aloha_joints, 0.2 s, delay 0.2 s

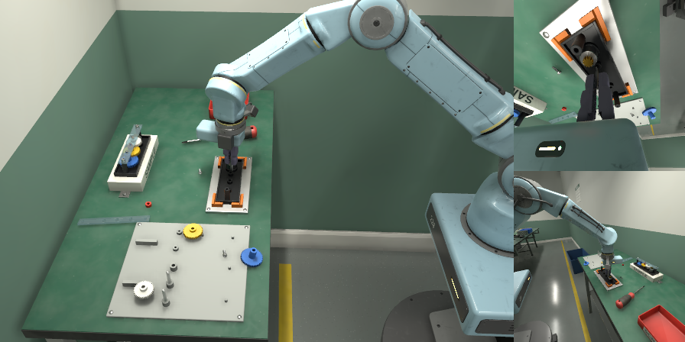R joints 22 50 13 80 -28 61 -97, 649 -152 56, 0 0 -100, -97 26 0, 5. Torso joints 438. Base. Camera 555 698 741, 3 -76 -65, -100 -4 0
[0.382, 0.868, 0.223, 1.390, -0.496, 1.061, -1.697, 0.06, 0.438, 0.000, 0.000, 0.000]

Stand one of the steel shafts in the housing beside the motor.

[0.378, 0.877, 0.222, 1.386, -0.496, 1.056, -1.693, 0.00, 0.438, 0.000, 0.000, 0.000]
